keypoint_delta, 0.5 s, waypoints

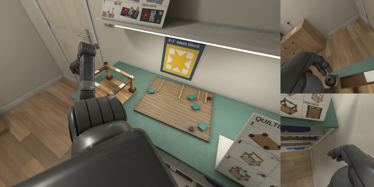R 431 413 -278, -24 97 -8, 92 26 30, 96, tips 15 -12 123, 21 106 124, 4 106 125, -13 107 122, -28 104 102. L -373 444 606, -7 100 3, 94 8 -33, 32, tips 15 -24 124, 24 -70 125, 6 -70 125, -10 -40 66, -21 -39 60. Base. Head 62 46. Camera 617, 0 72 70, 100 0 0

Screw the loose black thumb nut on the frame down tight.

R501500501499500500499500499 L499501499488499497516501509t499495500i500505499m500506501r500500500l500500500 B500500500
